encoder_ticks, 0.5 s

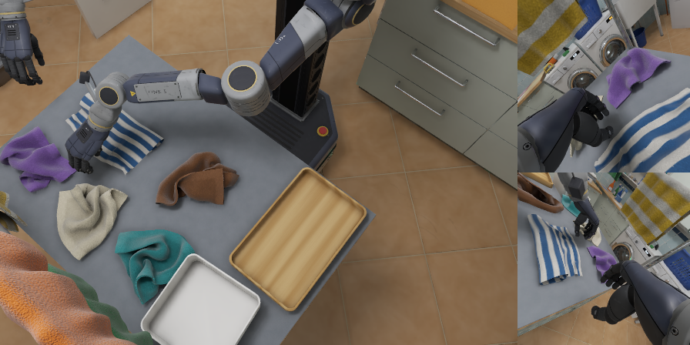R joints 54 59 -39 64 73 -85 -52, 578 -383 112, 10 10 -99, 74 66 14, 50, tips 15 15 125, 21 79 125, 4 79 126, -12 80 122, -27 82 109. L joints -13 81 -94 40 51 -51 58, 663 -135 51, 11 -2 -99, -97 21 -11, 21, tips 15 -29 124, 21 -64 125, 4 -64 125, -13 -65 122, -28 -67 109. Torso joints 542. Base. Camera 766 494 1099, -30 -23 -93, -61 79 0
2666,2721,1603,2778,2878,1077,1456,50,15,15,125,21,79,125,4,79,126,-12,80,122,-27,82,109,1897,2967,976,2504,2630,1467,2703,21,15,-29,124,21,-64,125,4,-64,125,-13,-65,122,-28,-67,109,542,0,0,2048

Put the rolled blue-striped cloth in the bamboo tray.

2666,2721,1603,2778,2878,1077,1456,49,15,15,125,21,80,126,4,79,126,-12,80,122,-27,81,109,1896,2985,987,2555,2629,1393,2746,72,15,-3,124,21,-90,125,4,-91,125,-13,-91,122,-28,-92,108,542,0,0,2048
